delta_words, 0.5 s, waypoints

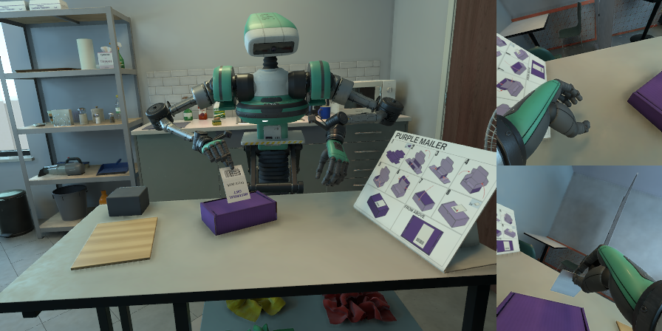R -68 265 999, 46 68 -57, 16 -69 -70, 0, tips 16 41 124, 17 52 125, 6 44 65, -10 42 57, -22 41 52. L 233 333 1049, -43 90 -4, -21 -5 98, 46, tips 15 -17 124, 21 -78 126, 4 -77 125, -12 -78 121, -27 -79 109. Base. Camera 456, -1 25 97, 100 5 0

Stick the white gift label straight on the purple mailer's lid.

R left 8 down 58 away 22 ccw 1t502504499i501494498m500500500r500500500l501500501 L right 0t500500500i500500500m500500500r500500500l500500500 B500500500
